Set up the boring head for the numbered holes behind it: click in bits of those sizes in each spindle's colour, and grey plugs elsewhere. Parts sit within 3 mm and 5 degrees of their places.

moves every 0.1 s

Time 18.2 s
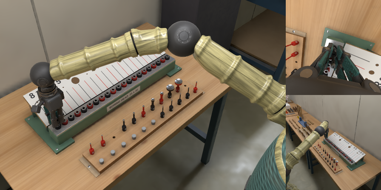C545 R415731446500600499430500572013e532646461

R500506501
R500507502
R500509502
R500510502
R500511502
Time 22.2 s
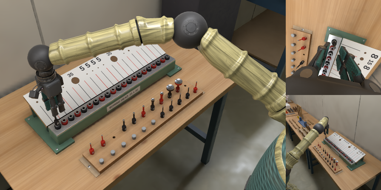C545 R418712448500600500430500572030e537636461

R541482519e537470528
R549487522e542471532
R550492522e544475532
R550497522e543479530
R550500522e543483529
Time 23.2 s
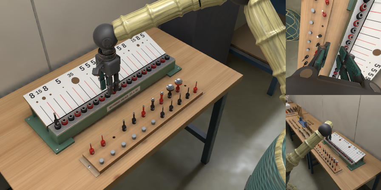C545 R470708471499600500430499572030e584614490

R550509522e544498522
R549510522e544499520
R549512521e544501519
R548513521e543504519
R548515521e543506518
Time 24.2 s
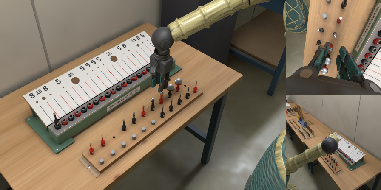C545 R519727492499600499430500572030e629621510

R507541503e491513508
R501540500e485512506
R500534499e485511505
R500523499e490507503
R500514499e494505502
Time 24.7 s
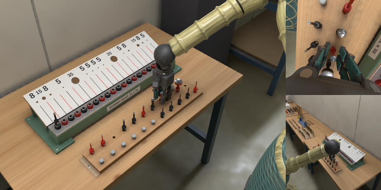C545 R521746493500600499430500572030e623627513

hold
R500501500
hold
hold
hold
R500503498
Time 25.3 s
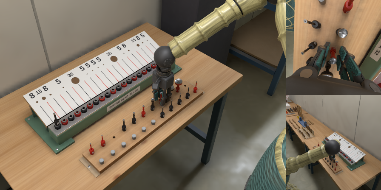C545 R521748493500600500430500572030e623628514

R499506497
R499506498
R500504499
R500502500
hold
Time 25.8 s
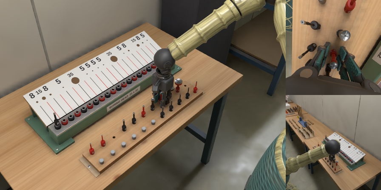C545 R521750493500600500430500572030e621628514

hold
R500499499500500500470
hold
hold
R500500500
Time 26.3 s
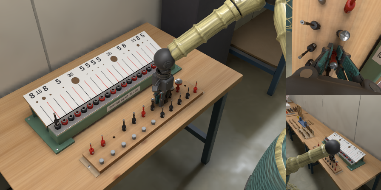C545 R521750493500600500430500572014e621628514

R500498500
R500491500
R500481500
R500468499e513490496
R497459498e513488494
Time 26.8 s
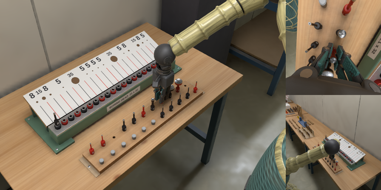C545 R521742493500600500430500572015e625625512

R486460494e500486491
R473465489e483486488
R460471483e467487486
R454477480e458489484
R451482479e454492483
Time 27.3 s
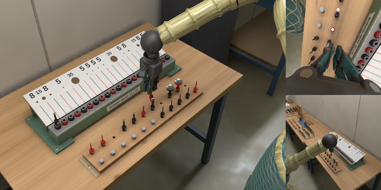C545 R505725486500600500430500572009e614618506

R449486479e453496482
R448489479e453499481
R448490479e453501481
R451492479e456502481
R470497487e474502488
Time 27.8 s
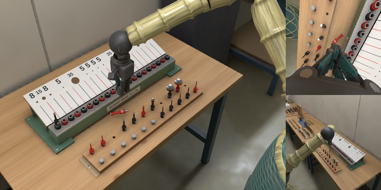C545 R478719475501600500430501572000e588617496

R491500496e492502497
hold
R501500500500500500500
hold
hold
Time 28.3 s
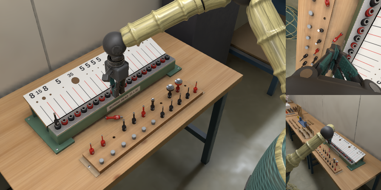C545 R475719474501600500430501572000e586618494

hold
hold
hold
R500498500500502500527
R500497500500505500500
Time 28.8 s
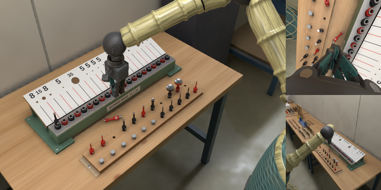C545 R475719474501600500431501572003e586618494

R501507500501509499500
R501520500501514499500
R501531500501516499500
R501536501500517499500e487507497
R501539501500517499500e485510498
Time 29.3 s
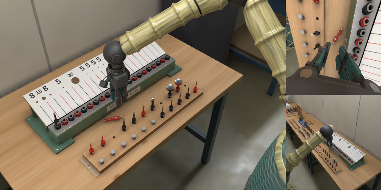C545 R476730474502600500451501587027e581618492

R501540501501517499500e484510497
R501533501501513500500
R501526500501509500500
R500517500501505500500
R500512499
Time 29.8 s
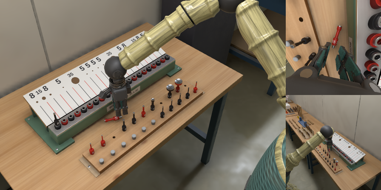C545 R476747475504600501471500596027e574623490

R500505499
hold
hold
R500500500
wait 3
R500501499
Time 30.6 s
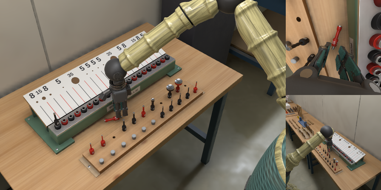C545 R476748475503600501471500596027e573623490

R500503499
R500505499
R499506500
R499506500
R500506499
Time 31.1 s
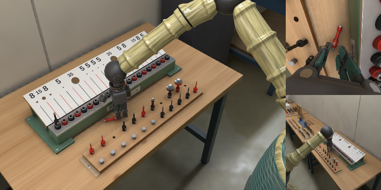C545 R476751475504600501471500596027e572624490

R500505499500499500500
R500505500
R500505500
R500505500
R500505500e499505504
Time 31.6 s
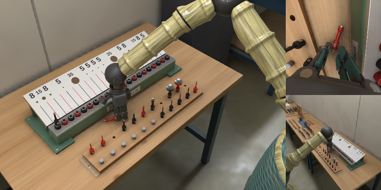C545 R476754475504600501470500595027e571626490

R500506500e499505504
R501506500
R501506499
R500505499
R500505500
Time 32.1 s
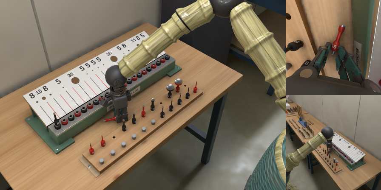C545 R476756475503600501470500595027e570627491

R500500500
hold
hold
hold
hold
hold
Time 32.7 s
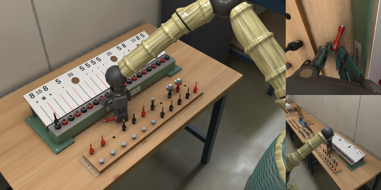C545 R476756475503600501470500595027e570627491

R500500500500500500473
hold
hold
hold
hold
hold
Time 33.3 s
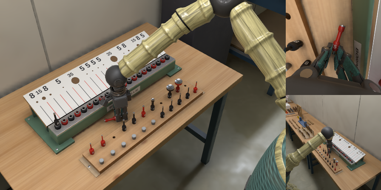C545 R476756475503600501470500595016e570627491

R500493500
R500486500500499500500
R500484500500494500500
R500488500500488500500
R499493501500484500500
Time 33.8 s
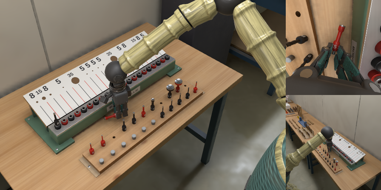C545 R476751475503600502458500591016e572625492

R499497502500483500500e505507509
R500500502500483500500
R500503502500484500500
R500506501500486500500
R500507501500489500500
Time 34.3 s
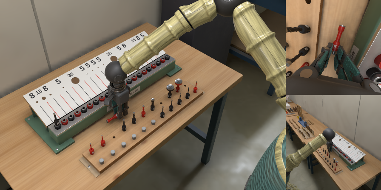C545 R476752476503600502434500575016e574629495

R500506500500493501500
R500505500500497501500
R500503500500499500500
hold
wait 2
R500501499
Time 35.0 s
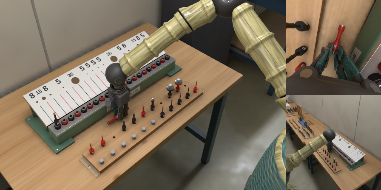C545 R476754476503600502431500572016e573631496

R500503499
R500505500
R500505500
R500505500
R500504499
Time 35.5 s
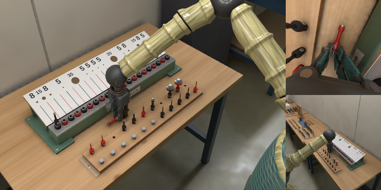C545 R476756476503600502431500572016e572632496

R500499500
hold
hold
hold
hold
R500500499
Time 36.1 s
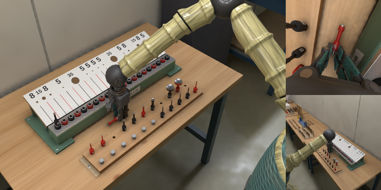C545 R476756476503600502431500572016e572631496

R500500499500500500510
hold
hold
hold
hold
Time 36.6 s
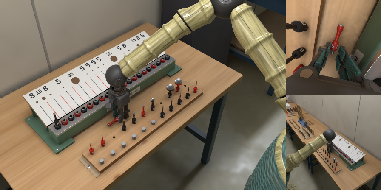C545 R476756476503600502431500572027e572631496

hold
R500491500
R500482500
R500475499500504500500
R500475499500510500500
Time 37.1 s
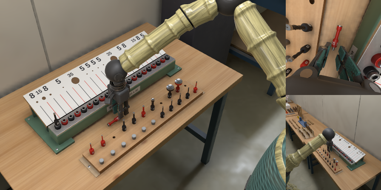C545 R476748476503600502434500575026e575628495

R499480499501515500500e505487494
R499487499501518500500e502489493
R499491499500519501500
R498493498500519501500
R498494497501519500500
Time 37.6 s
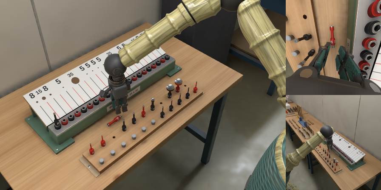C545 R475742475502600502463499593027e575621491

R498494498501519500500
R498495498500519500500
R499496498500519501500e497493491
R498496498501520501500e497493491
R498496497501519500500e496492490
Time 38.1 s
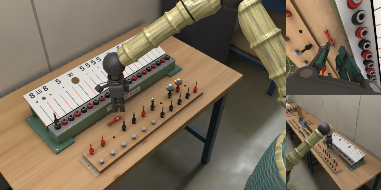C545 R474740474502600503499497600027e574616485

R498497497500519500500
R498498498500519501500
R498498498500519501500
R498497497501519500500
R498498497501519500500
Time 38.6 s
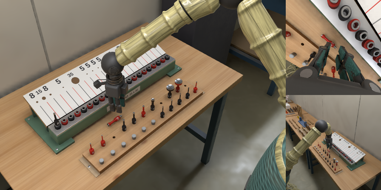C545 R473739473503600503534496594027e571612478

R498499497500519500500
R498499498500520501500e496495490
R498498498501519501500
R499499497501519500500
R498499497500519500500
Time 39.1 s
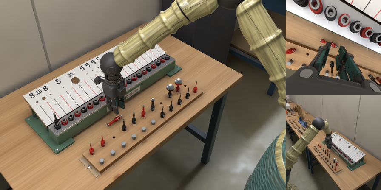C545 R472738472503600503566496575027e568608471

R498500497500519501500
R498501498500519501500
R498500497500519500500
R498500498501520500500e494497487
R498500498501520500500
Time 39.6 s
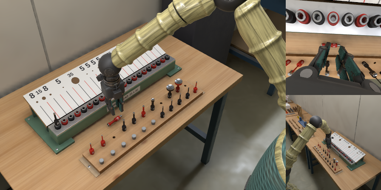C545 R471739471503600503588496546027e564606464

R498501498500519501500
R498501498500519501500
R498502497501519500500
R498502497501519500500
R498502497500519501500
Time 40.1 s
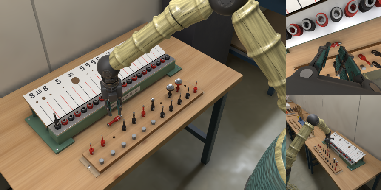C545 R470740470503600503599497512027e560604455

R498502498500519501500
R498503498501519500500e492499487
R498503497501519500500
R498504498500519500500
R499504498500519501500
